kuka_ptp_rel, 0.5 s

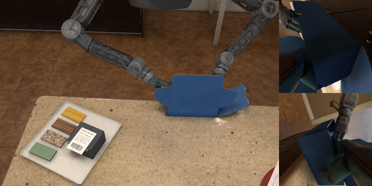R joints 54 34 -90 103 37 -21 -24, 484 54 40, 59 22 -78, -17 97 15, 12, tips 16 39 122, 23 68 125, 7 65 125, -10 43 56. L joints -7 64 -31 120 -10 -21 -14, 492 281 49, 83 29 -47, -27 96 12, 0, tips 10 -39 123, 21 -51 124, 6 -50 125, -10 -43 56. Torso joints 485. Base. Camera 1453 26 1150, -67 -7 -74, -8 100 -2

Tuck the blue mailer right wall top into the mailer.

R: PTP_REL {A1 0.43, A2 0.36, A3 -0.85, A4 -0.42, A5 1.33, A6 2.45, A7 -1.12}
R: GRIP(0.3)
R: SET_thumb({thumb_x 0.1, thumb_y 0.4, thumb_z -0.1})
R: SET_index({index_x 0.3, index_y 0.2, index_z -0.3})
R: SET_middle({middle_x -0.6, middle_y -1.4, middle_z -0.6})
L: PTP_REL {A1 0.03, A2 -0.12, A3 -0.07, A4 0.02, A5 -0.03, A6 -0.07, A7 -0.05}
L: SET_thumb({thumb_x -2.0, thumb_y 0.5, thumb_z 0.7})
L: SET_middle({middle_x -0.5, middle_y 0.7, middle_z -0.9})
